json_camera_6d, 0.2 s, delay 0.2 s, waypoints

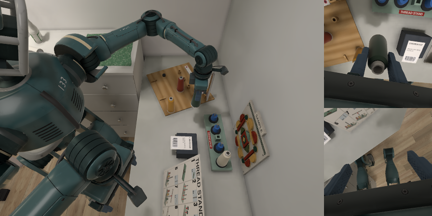R -105 193 460, 4 57 82, -41 76 -51, 110. L 157 -60 791, 3 57 82, -14 82 -56, 36. Base. Camera 858, -4 -57 -82
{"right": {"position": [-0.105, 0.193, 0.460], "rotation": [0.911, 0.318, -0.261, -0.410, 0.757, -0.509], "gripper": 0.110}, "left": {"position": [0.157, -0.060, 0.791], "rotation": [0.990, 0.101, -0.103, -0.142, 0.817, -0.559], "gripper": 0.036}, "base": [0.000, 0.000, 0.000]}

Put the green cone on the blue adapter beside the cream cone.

{"right": {"position": [-0.106, 0.193, 0.460], "rotation": [0.911, 0.318, -0.261, -0.410, 0.757, -0.509], "gripper": 0.110}, "left": {"position": [0.214, 0.008, 0.739], "rotation": [0.989, 0.099, -0.114, -0.146, 0.814, -0.562], "gripper": 0.031}, "base": [-0.001, 0.000, 0.000]}
